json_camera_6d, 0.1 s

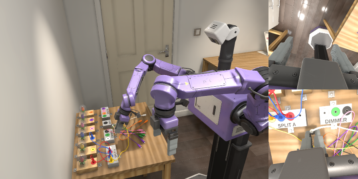R -100 243 1187, -34 88 34, -30 -44 85, 10. L 106 184 705, 5 88 47, -36 -42 83, 94. Base. Camera 882, -6 -88 -47
{"right": {"position": [-0.100, 0.243, 1.187], "rotation": [-0.894, -0.182, -0.409, -0.296, -0.444, 0.845], "gripper": 0.010}, "left": {"position": [0.106, 0.184, 0.705], "rotation": [-0.930, 0.215, -0.297, -0.363, -0.421, 0.831], "gripper": 0.094}, "base": [0.000, 0.000, 0.000]}

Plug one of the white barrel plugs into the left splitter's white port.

{"right": {"position": [-0.130, 0.286, 1.160], "rotation": [-0.848, -0.342, -0.404, -0.227, -0.453, 0.862], "gripper": 0.000}, "left": {"position": [0.105, 0.184, 0.705], "rotation": [-0.930, 0.215, -0.297, -0.362, -0.423, 0.831], "gripper": 0.094}, "base": [0.000, 0.000, 0.000]}
